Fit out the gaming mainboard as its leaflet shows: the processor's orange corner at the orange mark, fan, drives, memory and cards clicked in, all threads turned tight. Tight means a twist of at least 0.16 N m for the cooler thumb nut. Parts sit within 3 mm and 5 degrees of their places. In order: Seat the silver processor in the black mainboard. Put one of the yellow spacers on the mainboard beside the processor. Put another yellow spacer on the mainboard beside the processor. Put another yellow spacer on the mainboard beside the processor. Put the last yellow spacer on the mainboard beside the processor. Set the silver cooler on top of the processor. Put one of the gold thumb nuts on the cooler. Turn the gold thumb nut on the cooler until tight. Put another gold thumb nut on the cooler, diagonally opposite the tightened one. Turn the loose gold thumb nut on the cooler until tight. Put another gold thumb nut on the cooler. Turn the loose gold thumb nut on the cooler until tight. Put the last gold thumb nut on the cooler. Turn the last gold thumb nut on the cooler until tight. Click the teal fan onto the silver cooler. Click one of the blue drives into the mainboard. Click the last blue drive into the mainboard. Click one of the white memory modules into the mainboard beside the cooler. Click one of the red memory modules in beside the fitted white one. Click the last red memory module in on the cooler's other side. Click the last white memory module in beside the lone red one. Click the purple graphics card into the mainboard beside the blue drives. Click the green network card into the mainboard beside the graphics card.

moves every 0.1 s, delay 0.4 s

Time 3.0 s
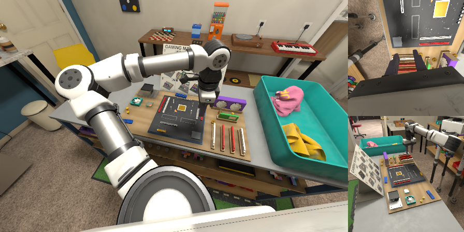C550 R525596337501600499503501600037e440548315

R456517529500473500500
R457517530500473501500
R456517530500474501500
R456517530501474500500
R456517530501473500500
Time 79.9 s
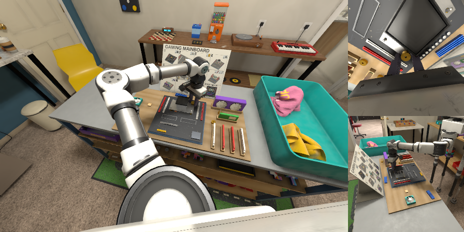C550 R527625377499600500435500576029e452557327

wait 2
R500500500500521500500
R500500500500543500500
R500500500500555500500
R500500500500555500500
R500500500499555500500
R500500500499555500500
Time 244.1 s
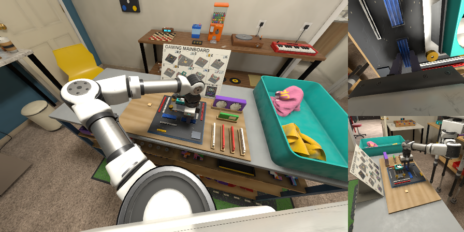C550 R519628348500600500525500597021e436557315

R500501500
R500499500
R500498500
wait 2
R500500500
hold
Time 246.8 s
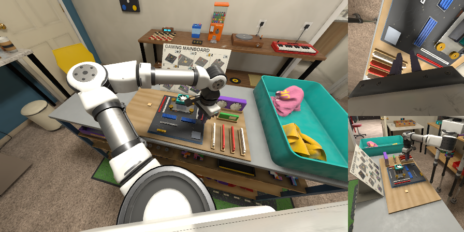C550 R534614336500600500448500586021e444547318

R521507485500468500500e521496510
R514515490500478500500e516499508
R507518495500489500500
R502513498500496500500
hold
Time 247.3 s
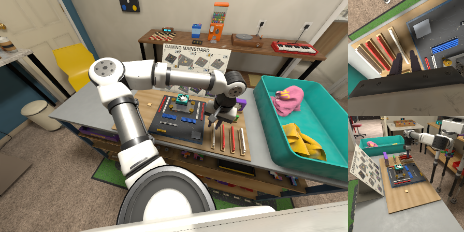C550 R544614328500600500410500544021e454548325

hold
hold
R502509503
R504518505500501499500
R504523504
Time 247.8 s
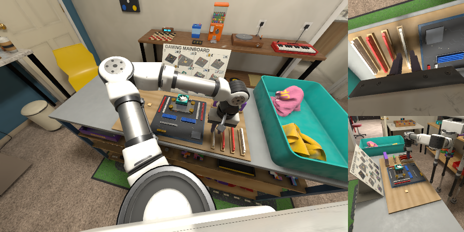C550 R548620325500600500403500524021e459548327

R502520502
R500513500
hold
hold
R500499500500500500479
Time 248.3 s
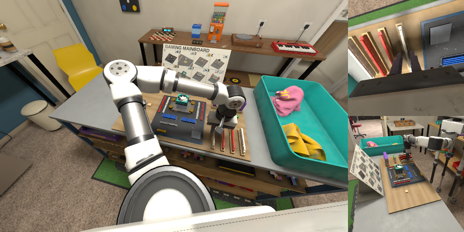C550 R549627326500600500403500525021e460551329

hold
hold
hold
hold
hold
R500499500
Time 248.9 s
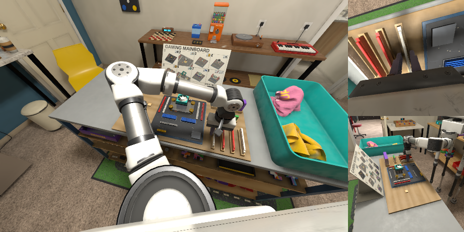C550 R549629326500600500403500525021e460553329

R500489500
R500477502
R497466509
R493463518
R488471531
R484483542
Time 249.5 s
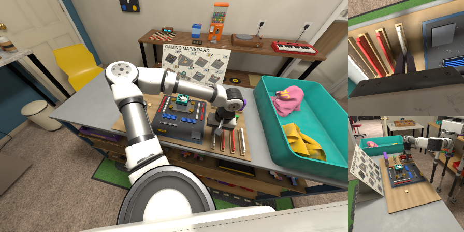C550 R549628326500600500403500525006e460552329

R482491549
R482494549
R482495549
R482498548
R484507542
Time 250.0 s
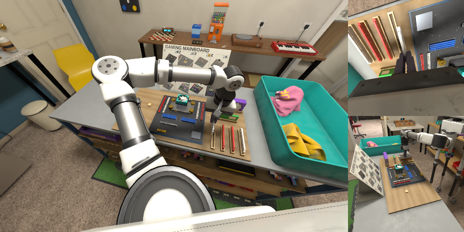C550 R545613338500600500403501525006e455547325

R488517534
R494523519
R497524508
R499516500
hold
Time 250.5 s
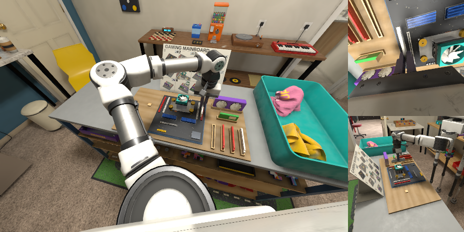C550 R537612360500600499403501525006e453550325

hold
hold
hold
R500501500
R500503501
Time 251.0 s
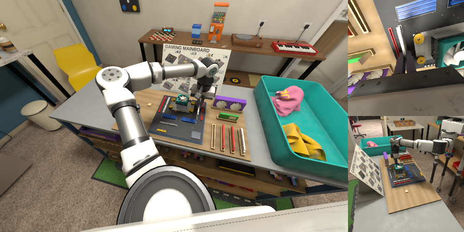C550 R535621367500600500403500525006e454555327

R501505501
R501506500
R500506500
R500506500
R500506500
R500506500e499506501
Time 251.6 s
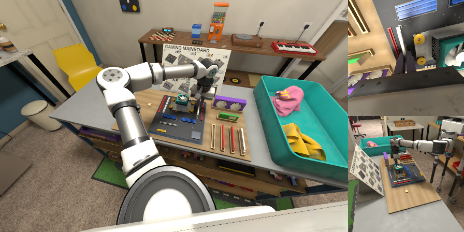C550 R535622367500600500403500525006e454556327

R500508500e499507501
R500511500500500500500e499507501
R500513500
R500515500
R500517500
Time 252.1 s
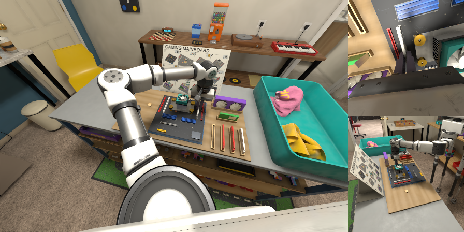C550 R535624367500600500403500525006e454557328

R500501501
hold
hold
hold
hold
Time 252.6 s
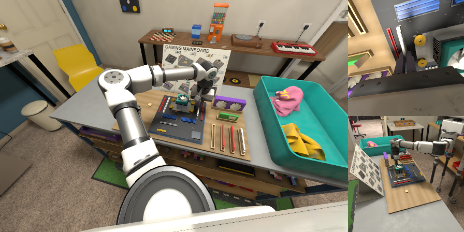C550 R535625367500600501403500525006e454558328

hold
R500500500
R500499500
R500498500
hold
hold
R500500500
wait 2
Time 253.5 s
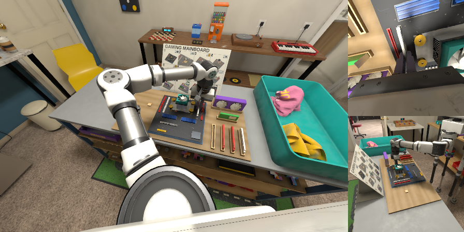C550 R535624367500600500403500525006e453557327

hold
R500500500500500500510
R500500500500500500508
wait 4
R500494500
R500481500
R501466498
R504455493
R511457482500500500507
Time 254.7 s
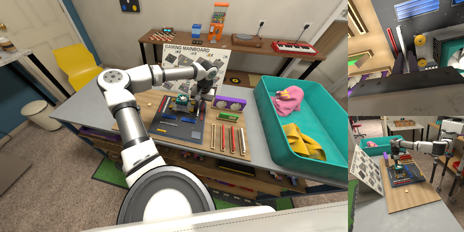C550 R535624367500600500403500525014e453557327

R520474467
R527493455
R530504451499500500500
R530507450e516503509
R530508450e519514514
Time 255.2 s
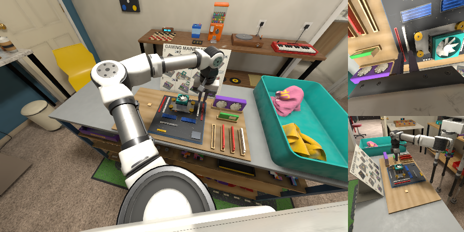C550 R536608364500600501403500525014e454549325

R530510451e523514515
R528517454
R523523462
R514528476
R507525489
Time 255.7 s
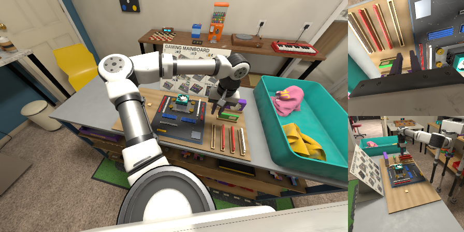C550 R551608340500600500403500525021e461548328

R502515497
hold
hold
hold
hold
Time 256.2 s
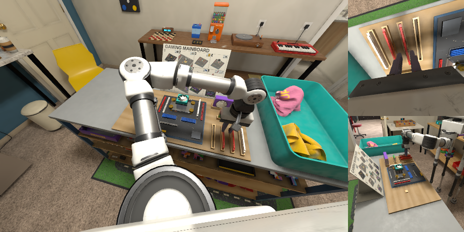C550 R560618324500600500403500525021e470551333

R499510499
R499520499
R499524499
R500520500
R500512500
R500505500
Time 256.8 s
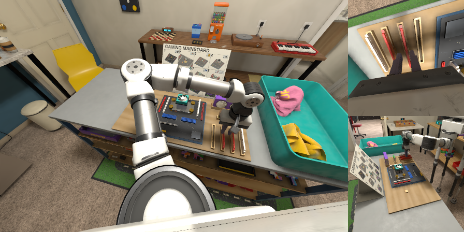C550 R560622323500600500403500525021e471552333

hold
R500500500500500500479
hold
hold
hold
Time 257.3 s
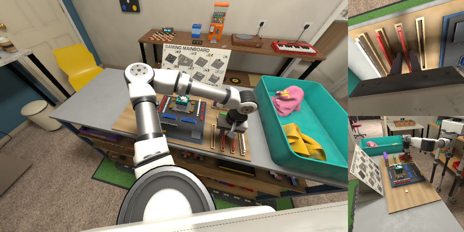C550 R560629323500600500403500525021e471556334

hold
hold
R500498500
R500488500
R499475501
R495464509
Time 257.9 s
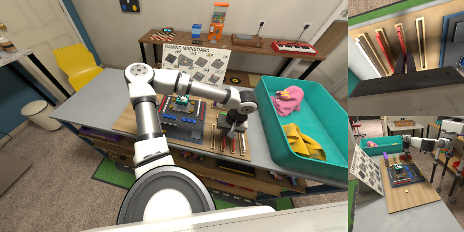C550 R560629323500600500403500525006e471556334

R491460519
R486462530
R483469537
R480481543500500501500
R478492546e486506496
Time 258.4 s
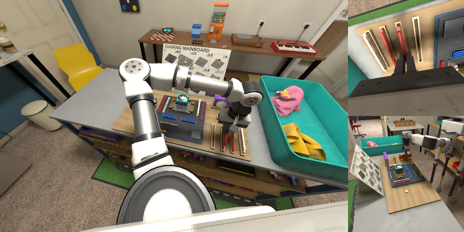C550 R559619326501600500403501525006e470552333

R477503548
R478511548
R479518545
R482524539
R487526527
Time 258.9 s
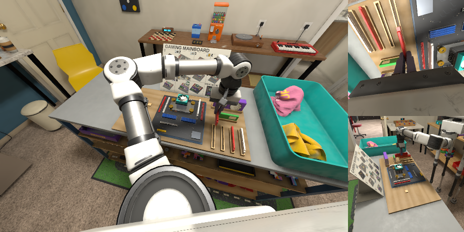C550 R551608343500600500403500525006e462549329

R493525514
R498515504
R500506501
hold
hold
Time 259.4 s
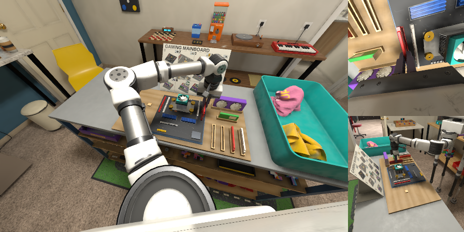C550 R541617364499600499403500525006e458556329

hold
R500501500
R501503500499500499500
R501505500
R500506500
R500506500
R500506500
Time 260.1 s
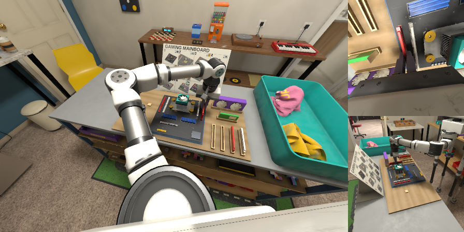C550 R541621365500600500403500525006e458558330

R500506500
R500506500
R500508500
R500510500
R500512500
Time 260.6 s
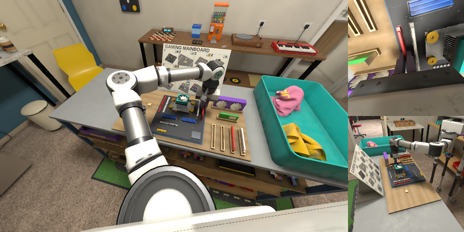C550 R541624365500600499403500525006e458560330

R500514500
R500516500
R500501501500500500500
hold
hold
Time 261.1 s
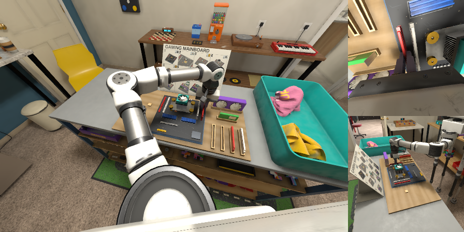C550 R541625365500600500403500525006e458561331

hold
hold
hold
R500500500
R500499500
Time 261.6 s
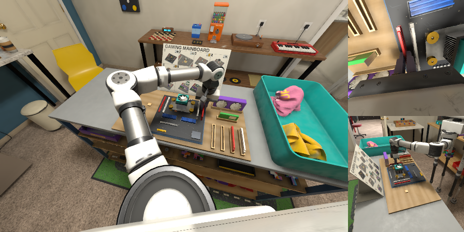C550 R541624365500600500403500525006e458560330

R500498500
hold
hold
R500500500
hold
hold
hold
R500500500500500500510
R500500500500500500508
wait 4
R500495500
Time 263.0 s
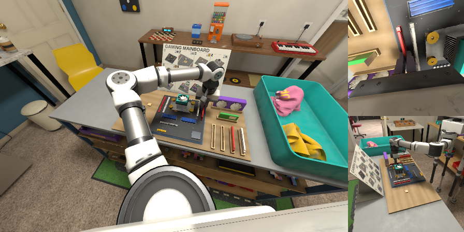C550 R541624365500600500403500525006e457560330

R500484500
R501470499
R503458496
R508457489
R517470476
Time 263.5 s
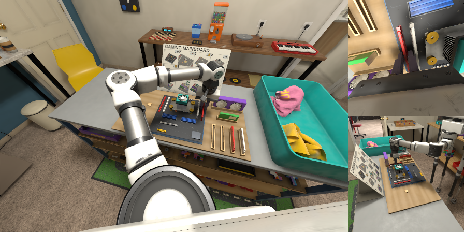C550 R541623365500600500403500525014e457560330

R525487464499500500507
R529499457
R530504456
R530506456
R531506456500500500500
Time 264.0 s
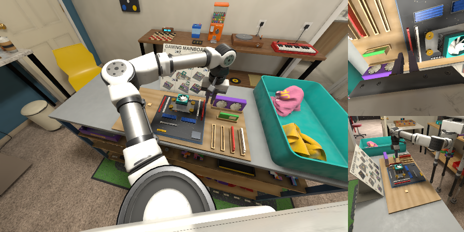C550 R546606359500600500403500525014e459551328

R530506456e527498508
R529509458
R527517461
R522524469
R513527481
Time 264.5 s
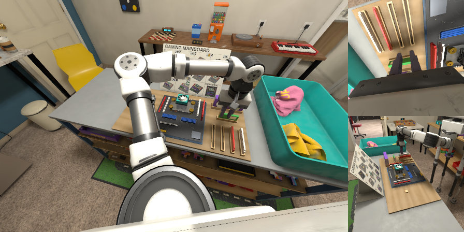C550 R561608336500600500403500525021e469547331

R506523492
R502513497
hold
R500499500500500500500
hold
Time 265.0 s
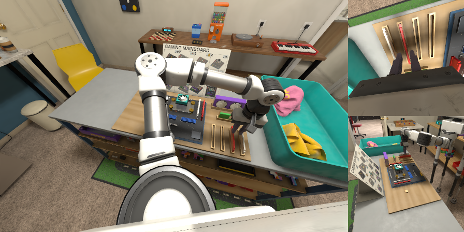C550 R571617321500600500403500525021e481549335

hold
hold
R499510500
R498520500
R498525499501501500500
R499521500
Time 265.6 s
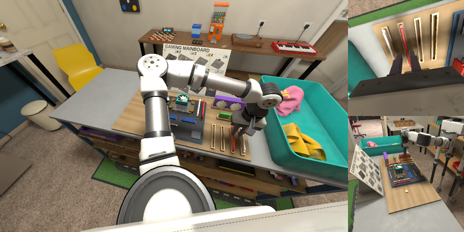C550 R571620320500600500403500525021e482550335

R500513500500500500500
hold
hold
R500500500500500500479
hold
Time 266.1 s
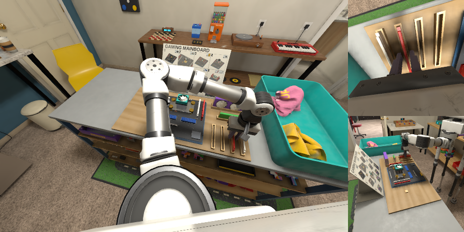C550 R571628320500600501403500526021e483553336

hold
hold
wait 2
R500498500
R500487500
R498474501
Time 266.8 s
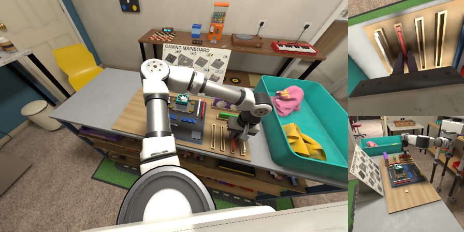C550 R571629320500600500403500525007e483554336

R491463506
R481460512
R469465520
R461474525e458496486
R456481528e456502485
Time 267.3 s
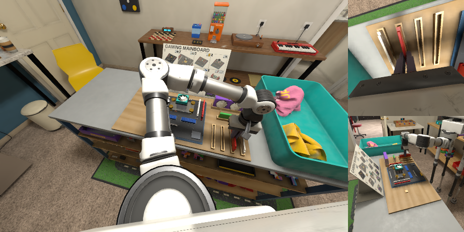C550 R571624320500600500403500525006e482552335

R455483529
R455482529
R456482529
R456482529
R456483529
